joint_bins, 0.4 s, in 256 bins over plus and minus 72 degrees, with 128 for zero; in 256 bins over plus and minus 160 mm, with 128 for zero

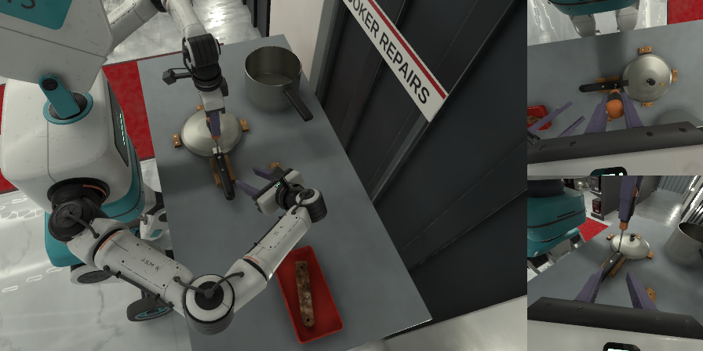R joints 94 51 -103 85 -30 77 -93, 430 -129 127, -35 74 -57, 90 43 0, 54. L joints 113 16 -88 100 -66 95 -94, 372 13 206, 0 0 -100, -1 100 0, 29. Torso joints 268. Base. Camera 301 -604 971, 17 48 -86, 95 -30 2

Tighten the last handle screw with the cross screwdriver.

128 128 128 128 128 128 128 107 137 128 118 128 135 120 210 38 129 128 128 128
